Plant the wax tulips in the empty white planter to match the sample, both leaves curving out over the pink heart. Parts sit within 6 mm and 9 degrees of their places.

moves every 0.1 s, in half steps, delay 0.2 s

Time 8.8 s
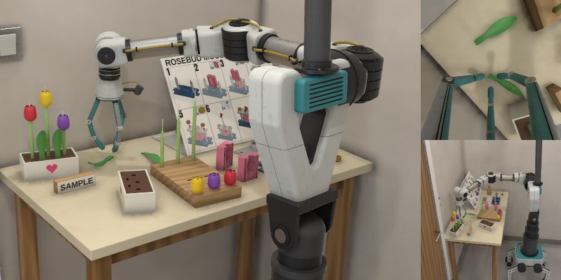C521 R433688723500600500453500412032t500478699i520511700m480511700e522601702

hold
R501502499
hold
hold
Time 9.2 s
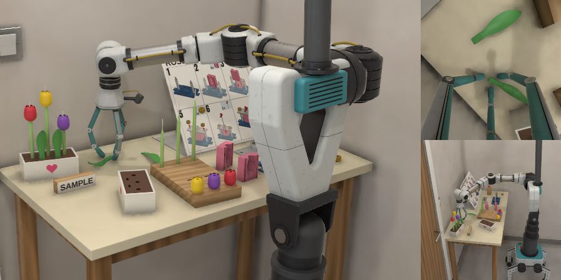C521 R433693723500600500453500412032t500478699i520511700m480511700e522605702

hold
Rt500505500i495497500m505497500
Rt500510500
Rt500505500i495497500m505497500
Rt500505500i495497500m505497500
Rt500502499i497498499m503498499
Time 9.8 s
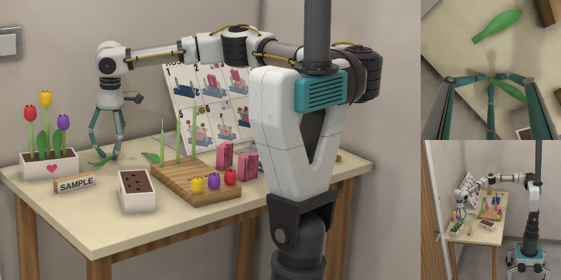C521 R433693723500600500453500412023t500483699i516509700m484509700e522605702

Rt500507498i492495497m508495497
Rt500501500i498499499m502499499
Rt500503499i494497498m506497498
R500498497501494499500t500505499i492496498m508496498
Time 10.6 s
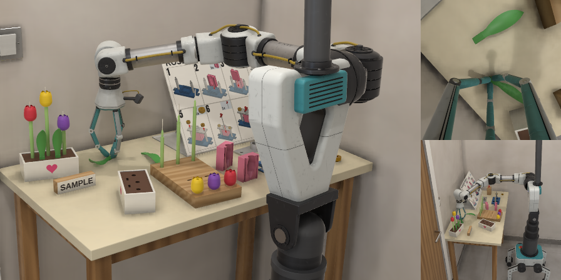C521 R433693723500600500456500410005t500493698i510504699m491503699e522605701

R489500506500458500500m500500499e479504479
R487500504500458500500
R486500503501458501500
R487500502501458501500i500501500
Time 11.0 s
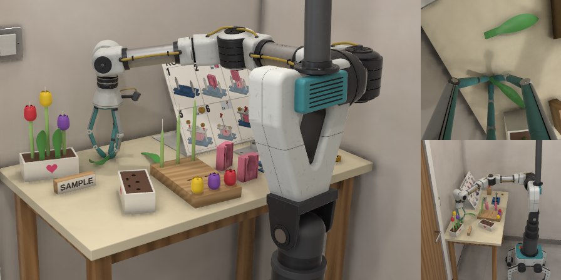C521 R431693724500600500476500403012t500488699i511507700m489507700e519606699

R487500499501456501500
R487500499500456500500i500500499
R486500497500458500500i500499500
R487498496500460500500
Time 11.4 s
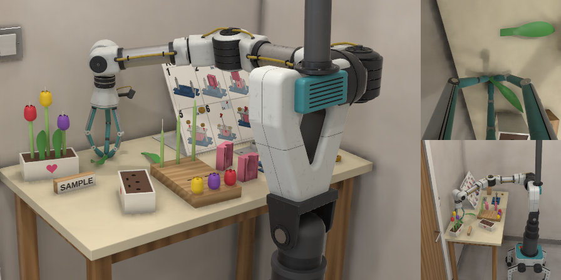C521 R429693725500600500501500400012t500488699i511508700m489506699e516607696

R491498497503466500500
R494498497503476500500i499499500
hold
R500498497500494500500
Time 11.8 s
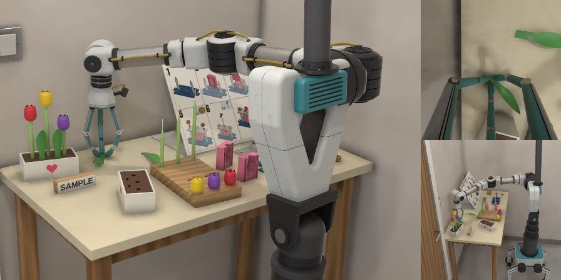C521 R426693725500600500525500403012t500488699i511507700m489506699e513608693

hold
hold
Ri500499500
hold
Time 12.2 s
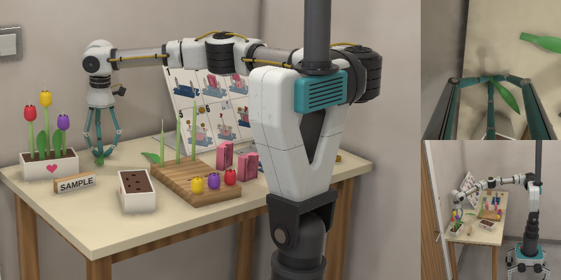C521 R426693725500600500531500405012t500488699i511507699m489506699e512608692

hold
hold
R504498496
hold
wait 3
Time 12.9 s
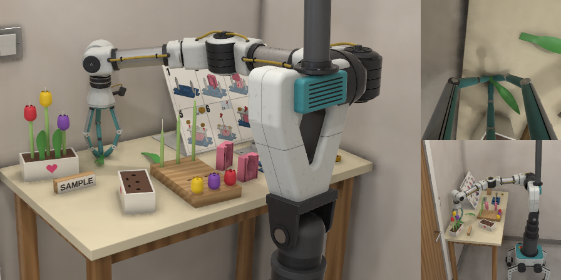C521 R426693725500600500531500405012t500488699i511506699m489506699e512608692

R501498496500502500500t500498500i501500501m499501501
Rt500492500i506504501m494504501
Rt500487500i513508500m488507500
R501498496500502500500t500489500i513508500
Ri506504499
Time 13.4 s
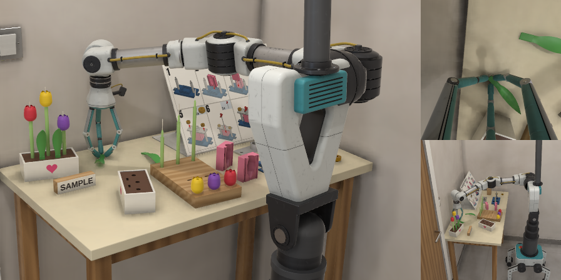C521 R426693725500600500530500405017t500485699i513507700m487507700e512608692

R503494497
R503482497i499499500
R503468497501498501500
R501458496
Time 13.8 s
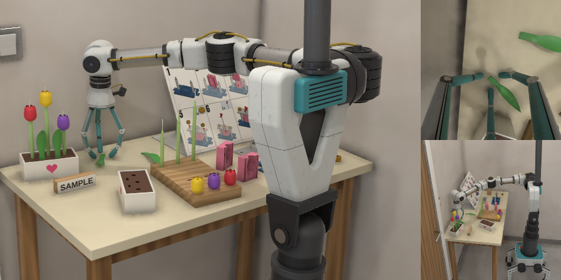C521 R426693725500600500529500404040t500474699i523514699m477513699e512608692

R501458496e497476500
R501468496
hold
hold
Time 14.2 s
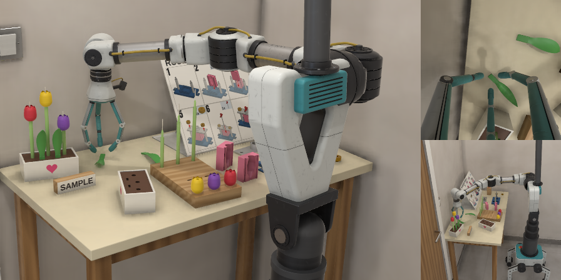C521 R426688725499600500530500405040t500474699i523513700m477513699e514605694

hold
hold
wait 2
R500484497500510500500i499500500
R501470499500524500500t500505499i494497498m506497499
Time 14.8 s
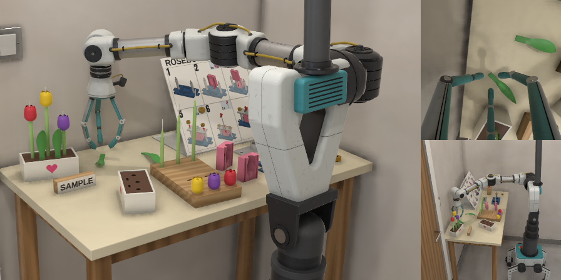C521 R426686725500600500530500405040t500474699i523513700m477513699e514603694

R503452500500540500500t500502500i498499500m502499500
R506450500499546499500t500501500i498499500m502499500
R504482499499540499500t500505499i493496499m506496499
R503520497500526500500t500501500i498499500m501499500
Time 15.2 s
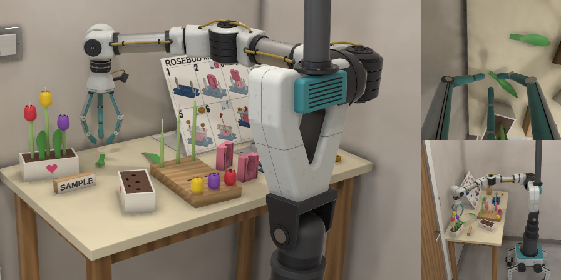C521 R426681725500600500515500401033t500477699i520512699m480512699e514601694

R503534497501512499500t500505499i494497498m506497498
R503522497t500498501i504502501m497502501
hold
hold
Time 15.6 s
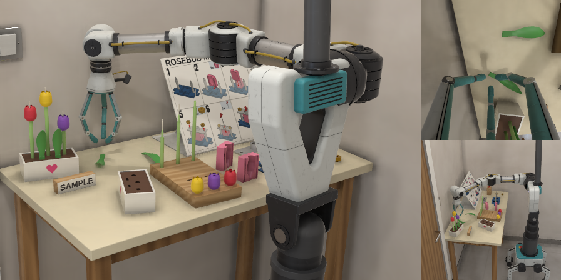C521 R427683726500600500500500400023t500481698i515509698m484509698e514602694

hold
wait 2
R501522496
R501546496
R501558496e490532485
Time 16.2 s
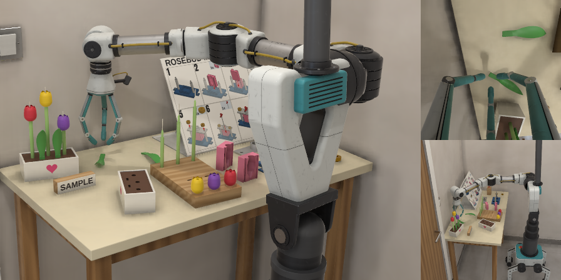C521 R427683726500600500500500400031t500478699i519511699m481511699e514602694

R503548497
R503526497
R503510497
hold
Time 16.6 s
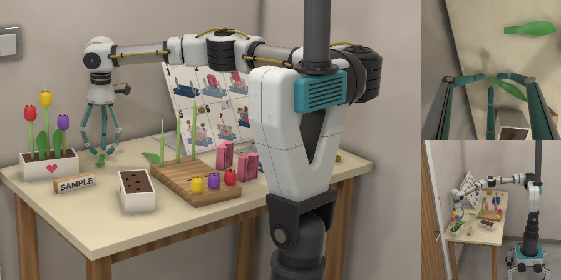C521 R427692725500600500500500400031t500478699i519511699m481511699e513606693

hold
hold
Rt500503500i498499500m502499500
Rt500505500i493496500m507496500
Rt500505500i496498500m504498500
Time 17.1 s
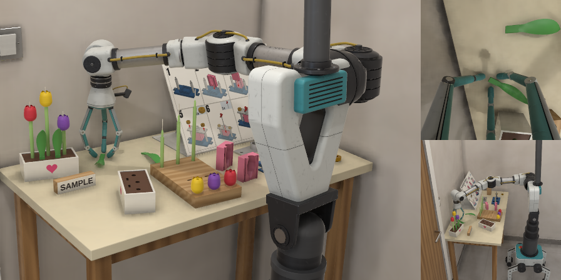C521 R427693726500600500500500400031t500478699i519511699m481511699e512607692

Rt500505500i496498500m504498500
Rt500505500i496498500m504498500
Rt500503499i495497499m505497499
Rt500502500i499499500m501499500
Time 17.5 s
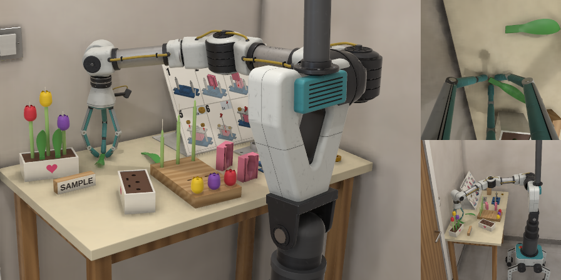C521 R427693726500600500500500400018t500485699i514508699m486508699e512607692

Rt500502500i497498499m503498499
R504498496t500506498i492496497m508496497
R516498496t500499500i499500500m501500500
R530498496t500498501
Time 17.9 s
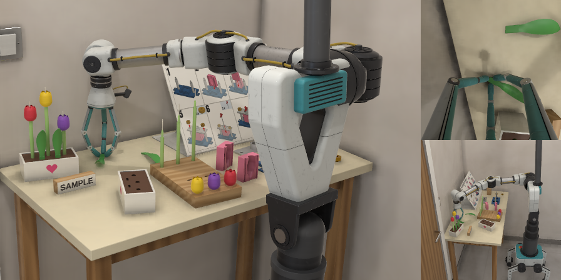C521 R427693726500600500500500400011t500489699i511505699m489506699e512607692

R540498494i502503501
R540498494499500501500i502502501m499502501
R528498494i501501501
hold
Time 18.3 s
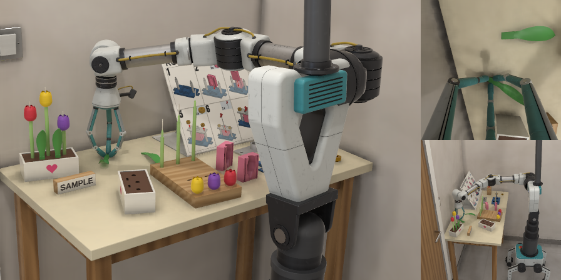C521 R431693725500600500500500400011t500488700i511506699m489505699e518606698

Ri499499500
hold
Rm500501501
hold
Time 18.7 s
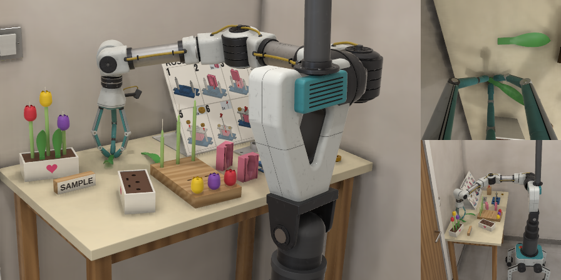C521 R434693725499600500500500400012t500488700i511507700m489506699e523605702

Rt500494500i505503500m495504501
R500500497500502500500t500489500i510505500m489508501
Rt500487500i511506500m485510500
Rt500492500m492504499
R501496496501502499500
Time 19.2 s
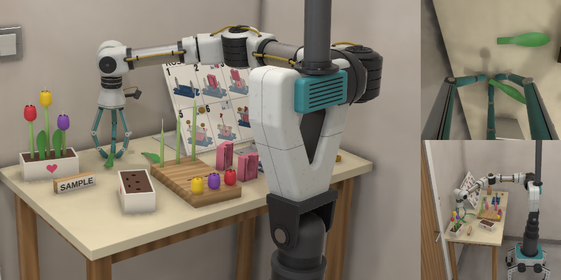C521 R434693725500600499500499400029t500479700i518510700m482512700e523606702

Rm501498500
R501488499
R501474499500498500500m501499500
R501460499
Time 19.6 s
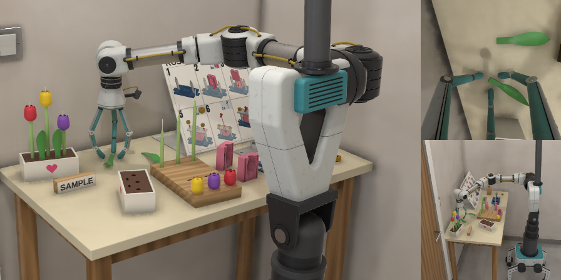C521 R434693725500600500499500400040t500474700i523513700m476514700e522606702

R501456496e500476500
R501464496
R500476497
hold
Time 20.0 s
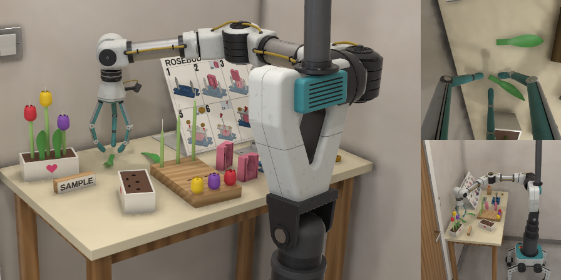C521 R434687725500600500500500400040t500474700i523513700m477513700e523603702

hold
hold
hold
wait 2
R500492477511500500500
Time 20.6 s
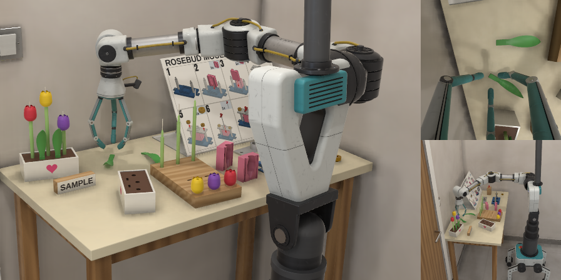C521 R434686725500600500499500400040t500474700i523513700m477513700e523601702

R498484456523500500500
R498474425537502500500
R498466405547502498500
R496464387555504498500
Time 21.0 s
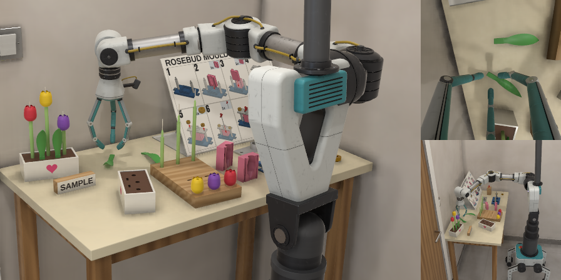C521 R433684722500600507499507400040t500474700i523513700m477513700e524599703

R495462377561504498500e446448447
R495468383559504500500e434454433
R496478398552504498500
R498508436535502498500
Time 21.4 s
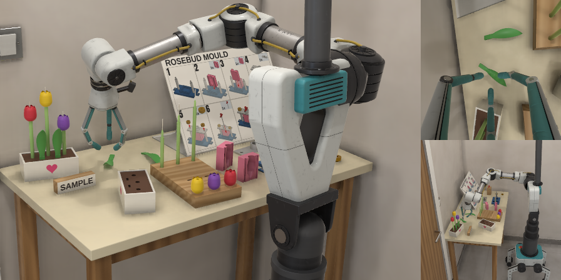C521 R433678705501592539498539408040t500474700i523513700m477513700e520591700

R500534472520502500500
R501536496
R501522501503500500500
hold
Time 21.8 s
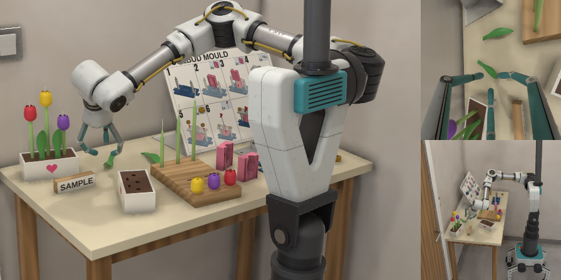C521 R432679696502582557496557418040t500474700i523513700m477513700e511588690

hold
hold
hold
hold
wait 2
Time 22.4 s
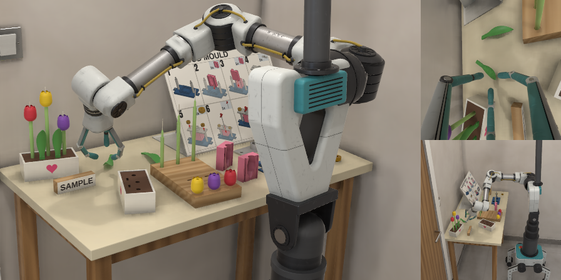C521 R433681696502582557497558418040t500474700i523513700m477513700e510590689

hold
R499498499
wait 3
R501520507
R502542516
R503556523
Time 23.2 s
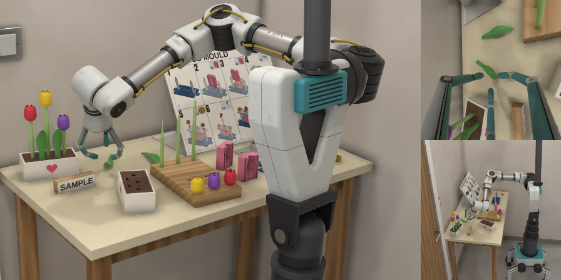C521 R432681697502582557497557418040t500474700i523513700m477513700e510590689

R502550521
R500530514
R501514504
hold
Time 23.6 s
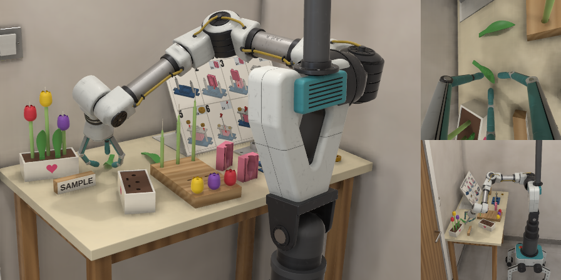C521 R432689700503582557497557418040t500474700i523513700m477513700e510595690

hold
hold
Rt500503500i497498500m503499500
Rt500505500i495497500m505498500
Rt500505500i495497500m505497500
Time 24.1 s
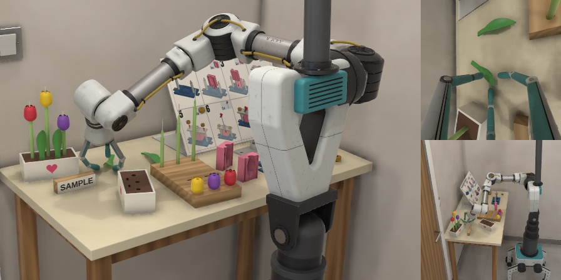C521 R433691701502582557497558418040t500474700i523513700m477513700e511597690

Rt500505500i495497500m505497500
Rt500505500i495497500m505497500
Rt500505500i495497500m505497500
Rt500505500i495497500m505497500
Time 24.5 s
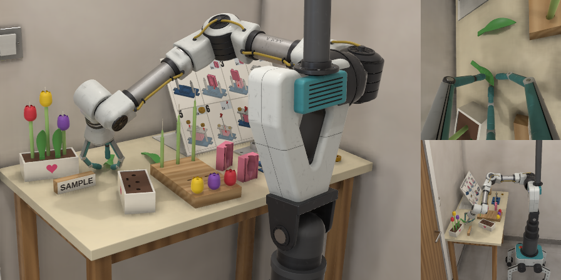C521 R433691701502582557497557418027t500480700i517509700m482510700e511597690

Rt500505500i495497500m505497500
Rt500505500i495497500m505497500
Rt500505500i495497500m505497500
Rt500505500i495497500m505497500
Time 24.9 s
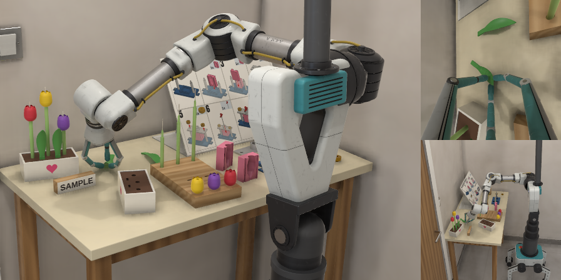C521 R433691701502582557497557418012t500487700i510506700m489506700e511597690

Rt500504499i494497498m505497498
Rt500511495i486491492m513491493
Rt500519491i477485487m520487488
R500496497t500521491i477484487m521486489
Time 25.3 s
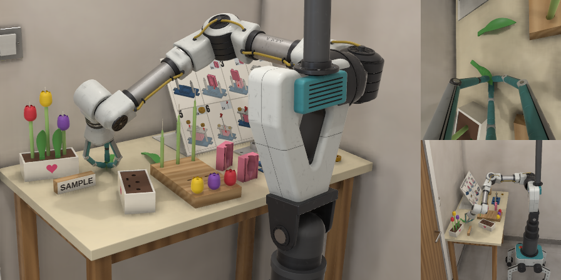C521 R433691701502582557497558418005t500490700i507504701m494505700e511597690

R500480497t500519492m521487489
R500464497
R499448499e504470501
R501444499i478484488e507462501
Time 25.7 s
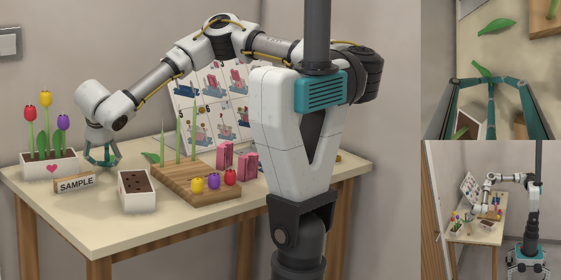C521 R433690701502582558497558418000t500492698i504504699m497503698e511596690

R501442499i477486487e507464501
R500448497
R500464497
hold
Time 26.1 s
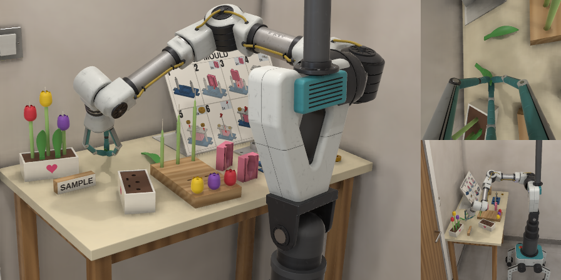C521 R433681701502582558497558418000t500492698i505504699m497503698e512590691

R500494497
hold
hold
R503466497492496500500
R508432497482492499500
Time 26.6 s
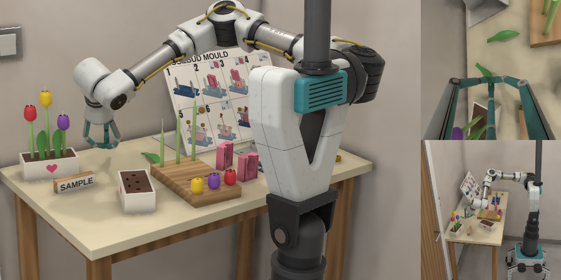C521 R433677701502582557497557418000t500492698i504504698m497503698e512588691

R513394498473490499500
R516376498469488497500e553438532
R514366497466486497500
R513364498465486496500
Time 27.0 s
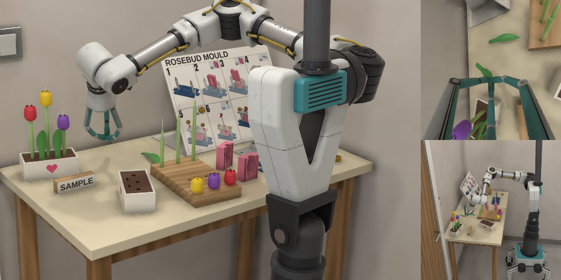C521 R433669700501586550500550414000t500492698i504504698m497503698e517583695

R514364497465486496500
R513364498465486496500e533454507
R514364497465486496500
R517366497465486496500
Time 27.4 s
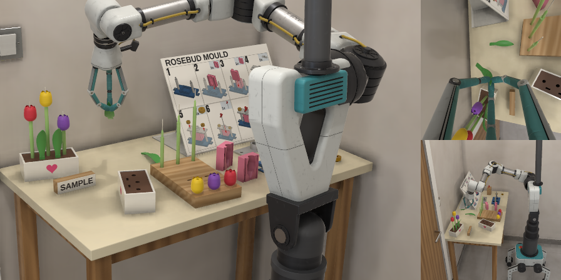C521 R436646699499595532508532406000t500492698i504504698m497503698e526573699

R528374491463486495500
R542390486460484492500
R571424474462484490500e538484518
R596460463463484489500e560496536
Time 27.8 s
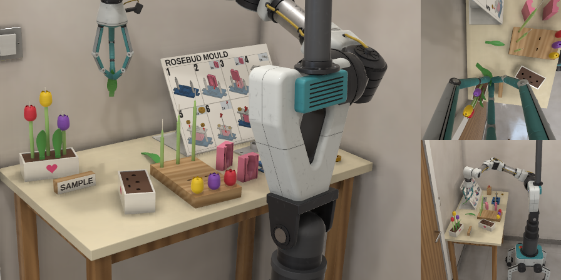C521 R439624698499599511517511402000t500492698i504504698m497503698e530566699

R613486454466486489500e581498546
R618496451466486489500e584494543
R620502450466486486500e584502540
R617512450465486485500e575520540
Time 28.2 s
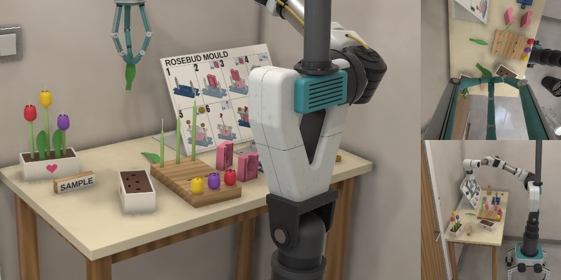C521 R453615691504599489526488404000t500492698i504504698m497503698e540564704

R607536454462484485500e565548545
R593564460459484482500e551564542
R571594471460484480500e529580537
R548614480463484480500
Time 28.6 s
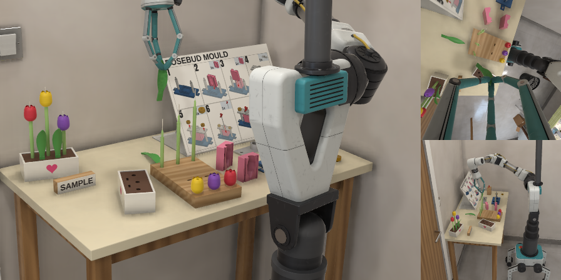C521 R474616682513595470532467411000t500492698i504504698m497503698e554566712

R530628487465484482500
R520630491466486483500e479598516
R517628491469488483500e477592509
R515620490474488486500e477584503
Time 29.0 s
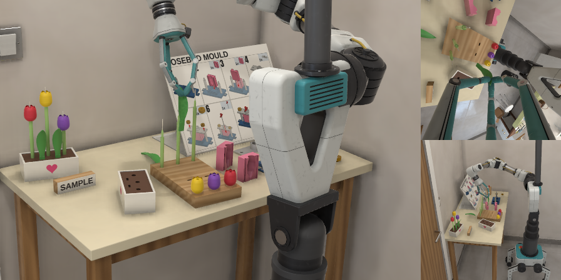C521 R485634677526583452536445425000t500492698i504504698m497503698e557580717

R511602491482492490500e484572502
R506578494
R503544497496498499500
hold
